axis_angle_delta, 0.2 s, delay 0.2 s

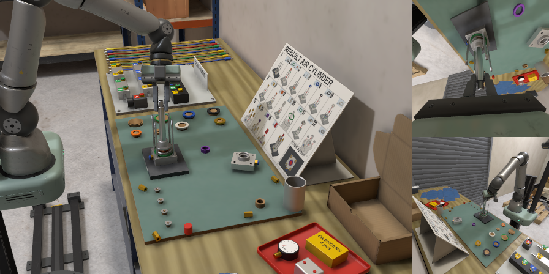R 447 -100 1061, -14 -53 -83, 97 -26 0, 19. Base. Camera 242 -1351 1667, 23 84 -49, 96 -27 -1

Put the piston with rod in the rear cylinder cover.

position: 0.0 0.0 -0.3; rotation: -0.47 0.79 0.39 0.1; gripper: 0.0
